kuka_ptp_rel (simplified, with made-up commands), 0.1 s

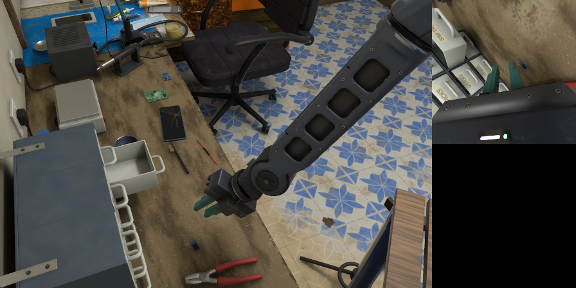R joints -82 40 15 115 10 -14 69, 54 690 96, -14 63 -77, 15 -75 -64, 20. Camera -407 466 826, 65 28 -71, 40 -92 1

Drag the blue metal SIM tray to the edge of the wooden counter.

PTP_REL {A1 -0.52, A2 0.91, A3 0.15, A4 -0.39, A5 0.17, A6 -1.37, A7 -0.17}
